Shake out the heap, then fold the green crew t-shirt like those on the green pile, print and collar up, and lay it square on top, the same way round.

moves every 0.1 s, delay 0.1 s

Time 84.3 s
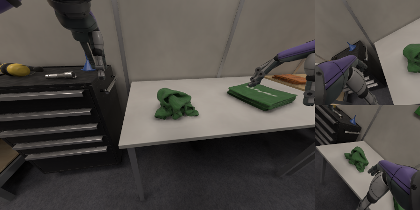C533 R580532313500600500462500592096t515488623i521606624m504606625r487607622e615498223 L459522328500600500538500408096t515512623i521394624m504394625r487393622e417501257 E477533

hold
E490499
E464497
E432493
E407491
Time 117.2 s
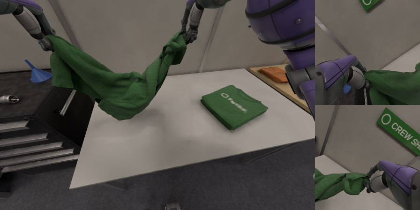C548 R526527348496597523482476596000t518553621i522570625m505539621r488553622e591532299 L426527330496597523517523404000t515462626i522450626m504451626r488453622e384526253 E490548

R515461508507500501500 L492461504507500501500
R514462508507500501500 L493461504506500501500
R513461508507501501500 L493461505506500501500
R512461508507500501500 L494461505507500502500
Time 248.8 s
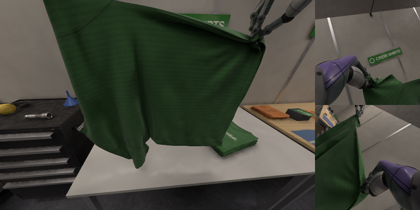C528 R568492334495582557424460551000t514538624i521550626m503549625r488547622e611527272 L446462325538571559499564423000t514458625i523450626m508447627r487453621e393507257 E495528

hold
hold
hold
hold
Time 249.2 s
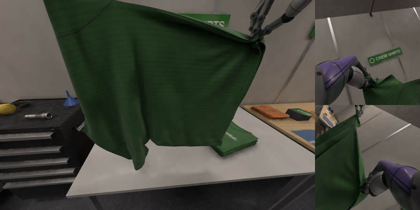C528 R568492334495582557424460551000t514538624i521550626m503549625r488547622e611527272 L446462325538571559499564423000t514458625i523450626m508447627r487453621e393507257 E495528

hold
hold
hold
hold
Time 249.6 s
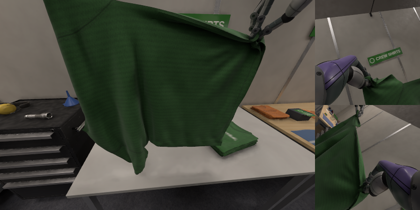C528 R568492334495582557424460551000t514538624i521550626m503549625r488547622e611527272 L446462325538571559499564423000t514458625i523450626m508447627r487453621e393507257 E495528

hold
hold
hold
hold
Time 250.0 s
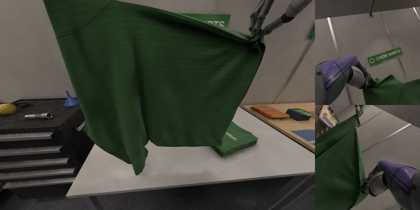C528 R568492334495582557424460551000t514538624i521550626m503549625r488547622e611527272 L446462325538571559499564423000t514458625i523450626m508447627r487453621e393507257 E495528

hold
hold
hold
hold
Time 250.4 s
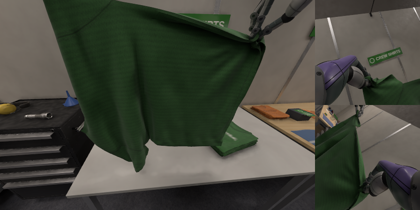C528 R568492334495582557424460551000t514538624i521550626m503549625r488547622e611527272 L446462325538571559499564423000t514458625i523450626m508447627r487453621e393507257 E495528

hold
R498501486 L499501486
R496501471 L499502471
R494501457 L498504457
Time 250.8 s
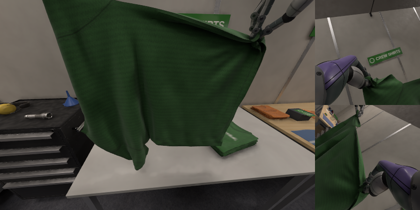C528 R567492332495582557424460551000t514538624i521550626m503549625r488547622e611527271 L446462323538571559499564423000t514458625i523450626m508447627r487453621e392507256 E495528

R492502450 L498507450
R492504451 L499511450
R493506458 L499514457e486507475
R494507466 L499517466
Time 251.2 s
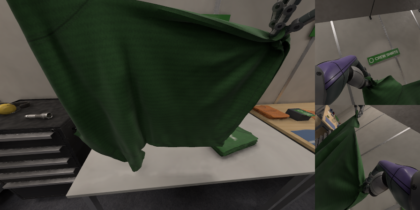C528 R564493311496581558424459551000t514538624i521550626m503549625r488547622e617529262 L445466302538571560499565424000t514458625i523450626m508447627r487453621e385511246 E495528

R495507473 L499518473
R496508482e508502484 L499521482
R498511490499501501500 L499523491
R499520497 L500528497
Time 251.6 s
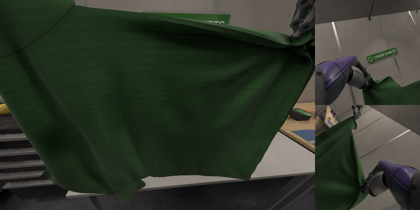C528 R562495302496581558424459551000t514538624i521550626m503549625r488547622e620529257 L445472292537571560499565424000t514458625i523450626m508447627r487453621e381514240 E495528

R499530502 L500533502
R500540505 L500539505
R499544506 L499542506
R499544506 L499541506
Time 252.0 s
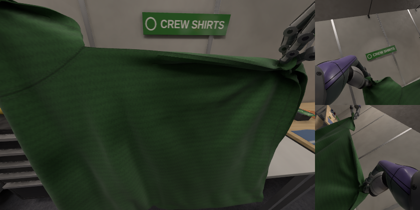C528 R562507302496582557425459552000t514538624i521550626m503549625r488547622e625533239 L445486292537571559499564424000t514458625i523450626m508447627r487453621e377523232 E495528

R499541508 L498539508
R499539511 L498537513
R499537514 L498535516
R499535516 L498533518
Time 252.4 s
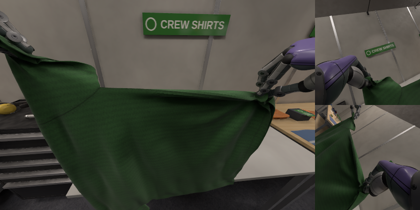C528 R562527306496582557425459552000t514538624i521550626m503549625r488547622e625529216 L445505297537571559499564423000t514458625i523450626m508447627r487453621e374533218 E495528

R498535518 L498534520
R498534518 L498533521
R498533519 L498533522
R499533519 L498534522
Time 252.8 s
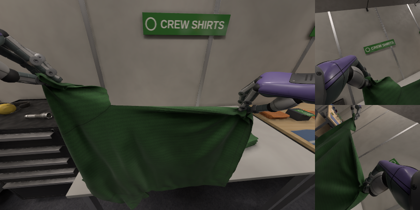C528 R561539313495582557425459552000t514538624i521550626m503549625r488547622e625529217 L444517304538571559499564423000t514458625i523450626m508447627r487453621e374534214 E495528

R499533519 L498534521
R499533518 L498533520
R499534518 L498533520
R498533518 L498532519
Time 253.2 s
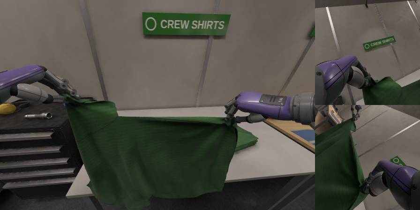C528 R560556322495582557425459552000t514538624i521550626m503549625r488547622e626530225 L443534315538571559499564423000t514458625i523450626m508447627r487453621e374536216 E495528

R498532518 L498533519
R499532518 L498534520
R499533519 L498534521
R499533520 L498533521
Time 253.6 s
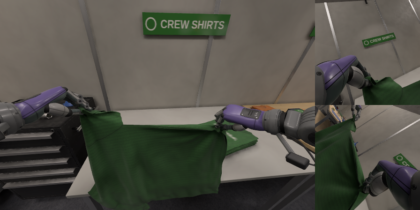C528 R559570330495582557425459552000t514538624i521550626m503549625r488547622e626535234 L443548323538571559499564423000t514458625i523450626m508447627r487453621e374539221 E495528

R499531520 L498532521
R499530520 L497531522e501507517
R499529520 L497530523
R499528521 L498528523
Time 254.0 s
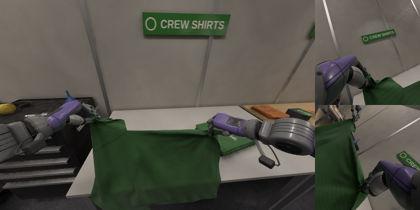C528 R559583339495582557425459552000t514538624i521550626m503549625r488547622e625542243 L442562333538571559499564423000t513458625i523450626m508447627r487453621e375543229 E495528

R498528521 L498530524
R498526522 L497529525
R499526523 L497529526
R499525523 L497527526
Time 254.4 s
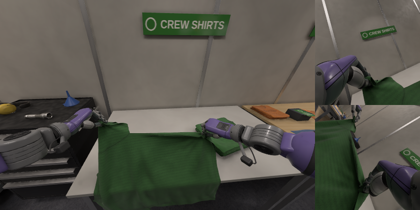C528 R558594347495582557425459552000t514538624i521550626m503549625r488547622e622549249 L441573342538571559499564423000t513458625i523450626m508447627r487453621e377548236 E495528

R498524523 L497527527
R499523524e489509522 L498526527
R499523524e488507523 L498526527
R499517520e490506517 L497520523
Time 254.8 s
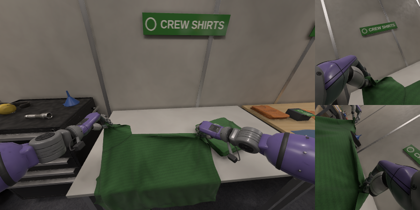C528 R557606358495582557425459552000t514538624i521550626m503549625r488547622e617555261 L440586355538571559499564423000t513458625i523450626m508447627r487453621e382558247 E495528

R499512513e492505512 L498514516
R500505506e496501506 L499506507
R500502502e499501502 L499502502
hold
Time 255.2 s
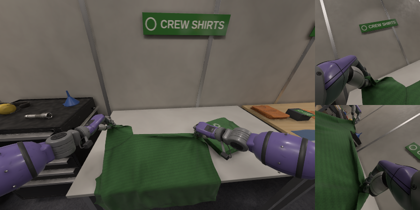C528 R557610363495582557425459552000t514538624i521550626m503549625r488547622e615556264 L439592361538571559499564423000t513458625i523450626m508447627r487453621e384561250 E495528

R501500500
hold
hold
hold
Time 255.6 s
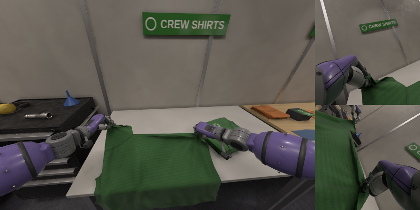C528 R557610363495582557425459552000t514538624i521550626m503549625r488547622e615556264 L439591361537571559499564423000t513458625i523450626m508447627r487453621e384561250 E495528

hold
hold
E503512
E510535
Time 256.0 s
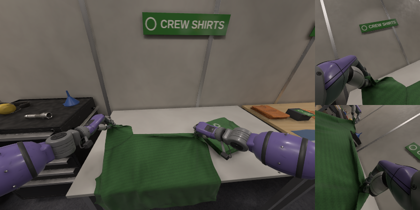C528 R557610363495582557425459552000t514538624i521550626m503549625r488547622e615556264 L439591361537571559499564423000t513458625i523450626m508447627r487453621e384561250 E495528

E517560
E520570
E516557
hold
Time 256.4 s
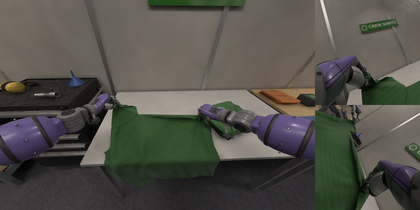C541 R566605360499582557429459557000t514538624i521550626m503549625r488547622e617551258 L448586366541571557494564424000t513458625i523450626m508447627r487453621e386556259 E499541

hold
hold
hold
hold
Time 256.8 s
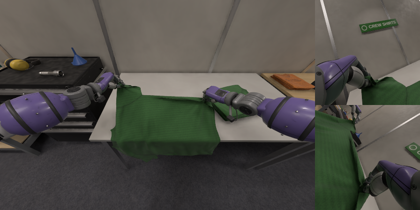C546 R569603359500582558430459559000t514538624i521550626m503549625r488547622e618549256 L451584368542571556492564424000t513458625i523450626m508447627r487453621e387554262 E500546

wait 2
B504500500
B514500500
B527500500
B540501499
L500502504 B551501499
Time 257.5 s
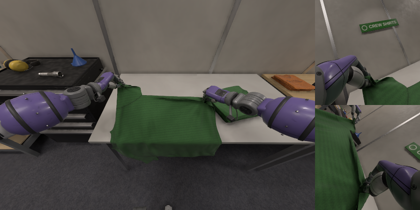C546 R569602360500582558430459558000t514538624i521550626m503549625r488547622e617549259 L451584368542571556492564424000t513458625i523450626m508447627r487453621e387554266 E500546

B558501499
B563501499
B562501499
B560500500
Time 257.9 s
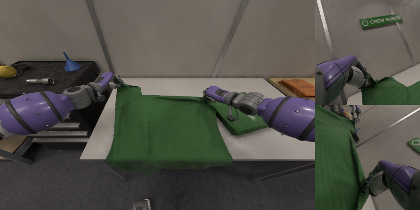C546 R569603359500582558430459559000t514538624i521550626m503549625r488547622e618549256 L452584368542571556492564424000t513458625i523450626m508447627r487453621e387554262 E500546

B555500500
B546500499
B535501499
B523501500
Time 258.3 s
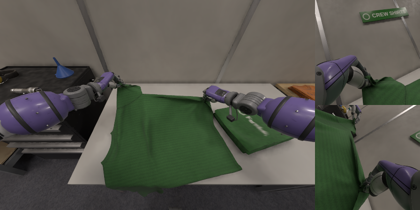C546 R569603359500582557430459559000t514538624i521550626m503549625r488547622e617549256 L451584367542572555492564424000t513458625i523450626m508447627r487453621e387554263 E500546

hold
hold
hold
hold
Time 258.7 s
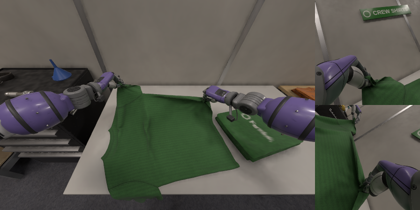C546 R569603359501582557430459559000t514538624i521550626m503549625r488547622e618549255 L452584367543571556492564424000t513458625i523450626m508447627r487453621e387554262 E500546

hold
hold
hold
hold
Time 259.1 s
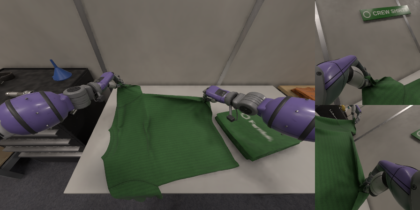C546 R569603359500582557430459559000t514538624i521550626m503549625r488547622e618549255 L452584368542571556492564424000t513458625i523450626m508447627r487453621e387554262 E500546

hold
hold
hold
hold
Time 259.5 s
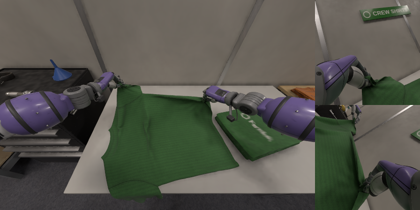C546 R569603359500582558430459559000t514538624i521550626m503549625r488547622e618549256 L452584368542571556492564424000t513458625i523450626m508447627r487453621e387554262 E500546

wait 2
E500506
E500521
E500534
E500533
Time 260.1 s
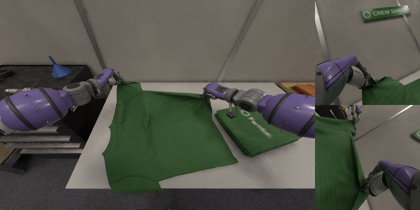C548 R569602360500582558430459559000t514538624i521550626m503549625r488547622e618548256 L452583368542571556492564424000t513458625i523450626m508447627r487453621e387553263 E500548

hold
hold
hold
hold
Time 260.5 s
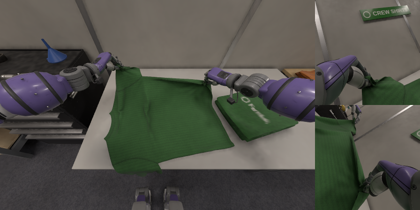C554 R569600361500582558430459559000t514538624i521550626m503549625r488547622e618546257 L452581369542571556492564424000t513458625i523450626m508447627r487453621e387551264 E500554

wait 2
R500500501 L500500501
R500502504501500500500 L499501506
R499504509 L499503512501499501500
R499507515502501501500 L499505518502499501500
R499508519503501501500 L498506523502499501500
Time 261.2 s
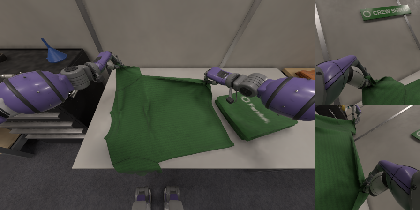C554 R568601364500581558430458558000t514538624i521550626m503549625r488547622e616547260 L451582373542571557492565424000t513458625i523450626m508447627r487453621e389553267 E500554

R500510519503501501500 L497506525502499501500
R500510519504501501500 L498506525503499501500
R499511519504501501500 L498507525503498502500
R499511519503501501500 L498507525
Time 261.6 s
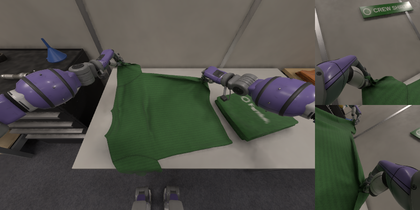C554 R568605371500579562432455557000t514538624i521550626m503549625r488547622e612550265 L451584382541570559492567426000t513458625i523450626m508447627r487453621e394556271 E500554

R499510519503501501500 L498506525503498501500
R499511519504501500500 L498507524503498501500
R499513519504502501500 L499509524502498502500
R499513519503502501500 L499507525503499502500
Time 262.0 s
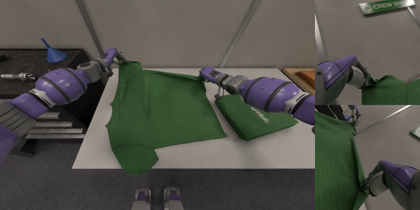C554 R567610380500575566433451555000t514538624i521550626m503549625r488547622e605555273 L450588394537568563492570429000t513458625i523450626m508447627r487453621e405562279 E500554

R499513519503502501500 L498509525503499502500
R499511518504502501500 L498510523502498501500
R500510514 L499507519502498501500
R500507510502501500500 L500505512
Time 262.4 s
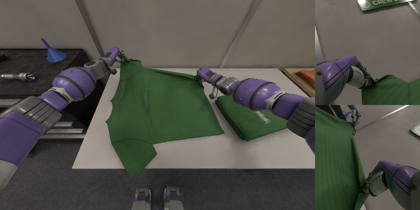C554 R567615388500572570435447555000t514538624i521550626m503549625r488547622e597559279 L449592404535567565492572431000t513458625i523450626m508447627r487453621e418566286 E500554

R500503505 L499502506
L499501502
hold
hold
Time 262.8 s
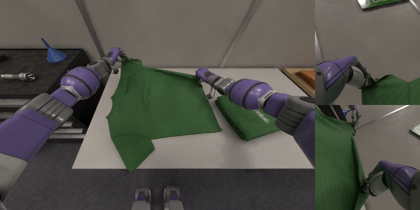C554 R567616390500571571436446554000t514538624i521550626m503549625r488547622e595559280 L449593407534567566492572431000t513458625i523450626m508447627r487453621e420566287 E500554

hold
hold
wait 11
R501500500500499500500 L501499493
R501500500499498499500 L502499486499500499500
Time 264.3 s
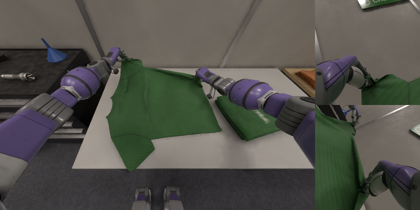C554 R567616390500571571436446554000t514538624i521550626m503549625r488547622e595559280 L449593407534567566492572431000t513458625i523450626m508447627r487453621e420566287 E500554

R500501500498498498500 L503500478498500498500
R499501501497497498500 L505500472498500498500
R500502501497497498500 L506501470497500499500
R501502500497497497500 L505501471497501498500
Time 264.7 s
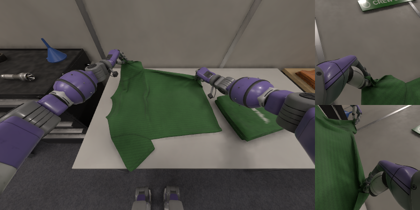C554 R567617390499573568432449553000t514538624i521550626m503549625r488547622e594556283 L451592397535568565493571430000t513458625i523450626m508447627r487453621e408567278 E500554

R501503500497497497500 L505501471497501498500
R501502501497497497500 L505501471497501498500e479494484
R501502500497496498500 L505502472497501498500
R501503499497496497500 L504504472497501498500
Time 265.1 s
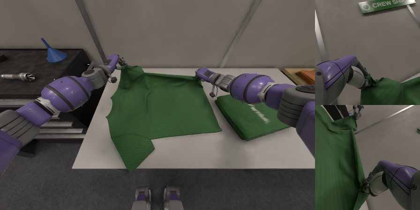C554 R567618390499576565428454552000t514538624i521550626m503549625r488547622e592553286 L453593384538570561495568427000t513458625i523450626m508447627r487453621e399565271 E500554

R501504497497497497500 L504507473497500498500
R502505496497497497500 L504510473497500498500
R502505495497496497500 L504513474497501498500
R502505494497496497500 L504515474497501498500
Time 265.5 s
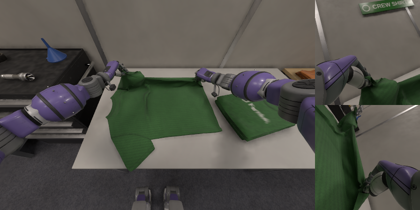C554 R568620389499579562423460550000t514538624i521550626m503549625r488547622e591551287 L455596372540571558497564424000t513457625i523450626m508447627r487453621e394567263 E500554

R502506494497497498500 L504515476497501498500
R502506494496497498500 L505517475496500498500
R501506494497497497500 L504517476497500499500e496504486
R501506494497497497500 L504518478497501499500
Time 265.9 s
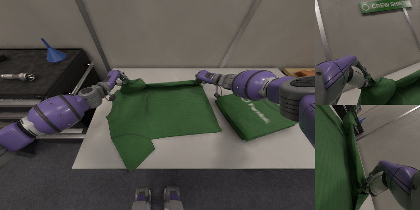C554 R569622386499582558419465548000t514538624i521550626m503549625r488547622e591549288 L457603361542573554498561421000t513457624i523450626m508447627r487453621e392570256 E500554

R502508494497496497500 L504520478497501498500
R502507494497496498500 L505521479497500498500
R502507494497497498500 L505522480497500498500
R502507494497497498500 L504522481497500498500
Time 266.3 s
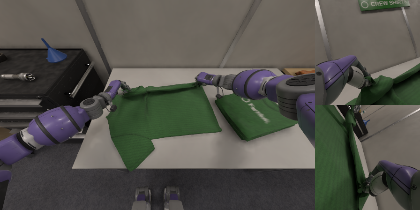C554 R569625384499584555416469545000t514538624i521550626m503549625r488547622e590549289 L458611353544574551498558419000t513457624i523450626m508447627r487453621e392573251 E500554

R502508494498497498500 L503522482498500498500
R501509494498498498500 L504523482498500499500
R501510494498498498500 L504525483498500499500
R501508494498498498500 L503524485498500499500
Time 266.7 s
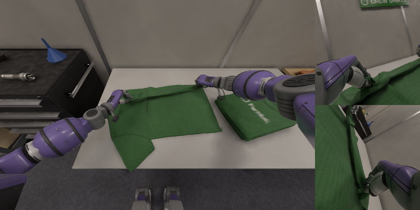C554 R570629381499585552414473543000t514538624i521550626m503549625r488547622e589550289 L460621345546574549500555416000t513457624i523450626m507447627r487453621e394579244 E500554

R501507495498498498500 L503520488498500499500e507510489
R502505497 L501514491e504507492
L500507496
hold
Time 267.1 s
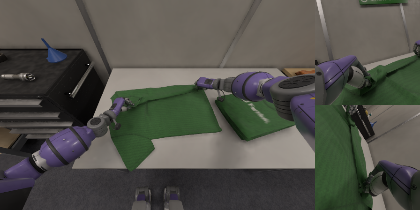C554 R570632379500587550412476541000t514538624i521550626m503549625r488547622e588551289 L461629340546575547500553415000t513457624i523450626m508447627r487453621e397584239 E500554

hold
hold
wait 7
R500503500 L500502501
R500505501t504525489i498487494m502498498r499505501 L500504502t505476488i497514493m497508494r500495501
